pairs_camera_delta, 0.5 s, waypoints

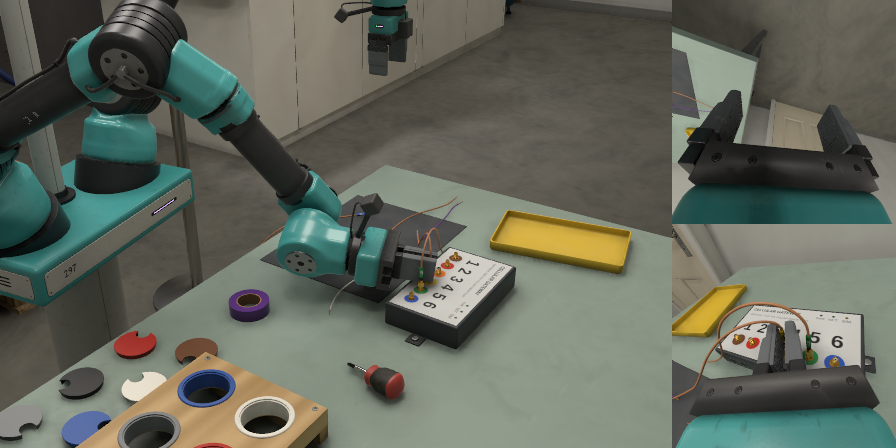R 139 64 1195, 98 17 -13, -20 47 -86, 7. L 110 -340 1660, 2 88 47, 43 -43 79, 94. Camera 684, -2 -88 -47

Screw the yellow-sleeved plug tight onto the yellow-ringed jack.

R: position x=-1 y=+0 z=+2 rotation rx=+0.9 ry=+25.3 rz=+13.9 grip=-7 | L: position x=+0 y=+0 z=-1
